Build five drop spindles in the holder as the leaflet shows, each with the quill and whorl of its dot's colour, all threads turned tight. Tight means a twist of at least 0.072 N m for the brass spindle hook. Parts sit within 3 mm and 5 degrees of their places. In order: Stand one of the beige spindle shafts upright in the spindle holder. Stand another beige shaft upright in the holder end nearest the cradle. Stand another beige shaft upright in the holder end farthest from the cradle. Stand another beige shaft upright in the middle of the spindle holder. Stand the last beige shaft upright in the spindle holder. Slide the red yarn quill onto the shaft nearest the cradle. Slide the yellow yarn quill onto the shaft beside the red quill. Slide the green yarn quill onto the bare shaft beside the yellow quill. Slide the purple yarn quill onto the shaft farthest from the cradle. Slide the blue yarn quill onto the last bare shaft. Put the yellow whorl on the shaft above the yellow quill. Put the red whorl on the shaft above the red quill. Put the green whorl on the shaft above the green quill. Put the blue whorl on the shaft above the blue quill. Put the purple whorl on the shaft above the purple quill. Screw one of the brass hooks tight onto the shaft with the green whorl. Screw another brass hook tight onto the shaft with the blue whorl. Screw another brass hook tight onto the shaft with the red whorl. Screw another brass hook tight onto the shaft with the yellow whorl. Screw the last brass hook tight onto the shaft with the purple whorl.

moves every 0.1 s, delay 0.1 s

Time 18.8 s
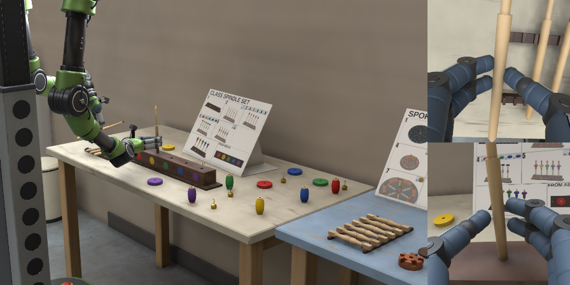C515 R445653834570498572572500430018t500482646i512517647m488517647e387592729 L372660908516598510565497424007t500512645i512488647m488488647e323595835

R472496484495499506500 L474488519512502483500
R470493493491498512500 L477489516511502485500
R473492505487497516500 L482492512509501488500
R479494513485497517500t500504500i500496500m500496500 L488495509506501492500
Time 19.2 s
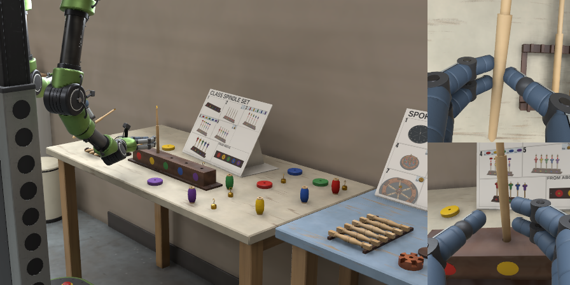C515 R437652829569506572572500431025t500478646i512521647m488521647e387589719 L363656915537590523563494422007t500512645i512488647m488488647e321596831

R485496517486498516500t500504499i500497499m500497499 L493497505
R489497517488499514500t500503500i500497500m500497500 L497498503502500499500
R491498516489499513500t500503499i500497499m500497499
R492499515490499511500t500499500i500501500m500501500
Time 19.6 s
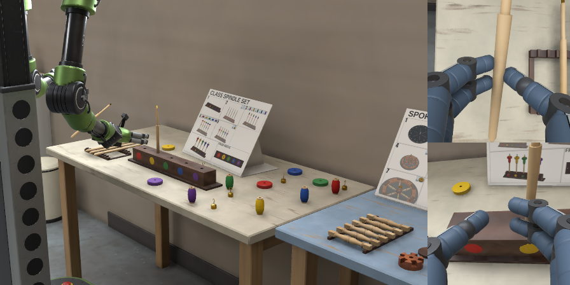C515 R431651834563531571574503433019t500482645i512518646m488518646e391587713 L360654918544586528562494421007t500512645i512488647m488488647e321596831

R493499515491500510500t500500501i500499500m500499500 L500499499500500500500
R493499515492500510500
R492499515492500510500 L500500499
R491501517491500511500
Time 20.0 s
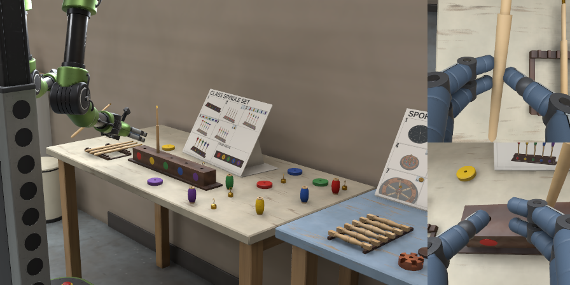C515 R428651840558546567574504433018t500482646i512517646m488517646e393588715 L360654918543585528562495421007t500512645i512488647m488488647e321596830

R490501519489500511500t500500499
R488501522488500512500i500501500
R485502526486501514500
R483502531484501515500
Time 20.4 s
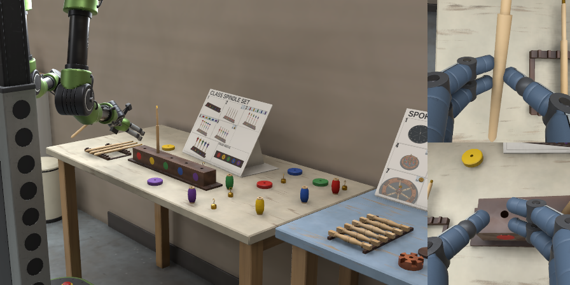C515 R424651847551561561574506433017t500482645i512516646m488516646e395590720 L360654918543586528562495421007t500512645i512488647m488488647e321596830

R481502535482502516500
R480502536482502517500
R479503536482502517500
R479503536482502517500
